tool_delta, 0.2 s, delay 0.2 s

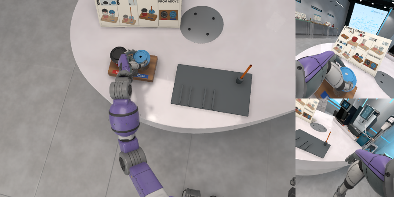R 366 748 -2, 0 100 0, 40 0 92, 96, tips 15 -12 123, 21 106 124, 4 106 125, -13 107 122. L -142 876 441, 57 64 51, 65 2 -76, 32, tips 19 -16 124, 17 -81 126, 6 -45 63, -10 -43 56. Base. Camera 997, -12 95 28, 99 12 0

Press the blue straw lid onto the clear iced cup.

R501501500 L514500492499499499485t498485498i500518498m500500500r499499499 B500500500
